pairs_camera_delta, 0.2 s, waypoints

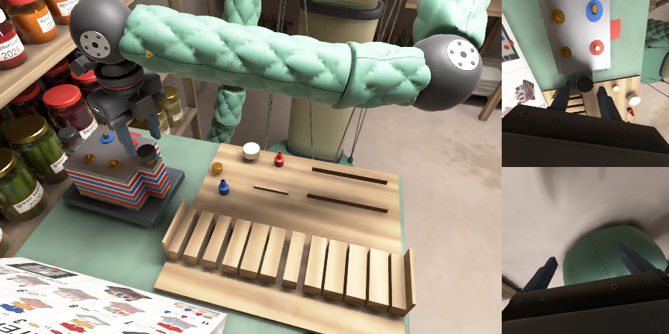R -100 126 1564, 46 43 78, -10 -84 53, 110. L -199 -48 611, 0 67 74, 62 -58 52, 46. Base. Camera 1441, -1 -67 -74

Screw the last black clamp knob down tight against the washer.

R: position x=+0 y=+0 z=+0 rotation rx=+0.0 ry=-0.1 rz=+0.1 | L: position x=+0 y=+8 z=+7 | base forward=+0 left=+0 turn_left=+0.0
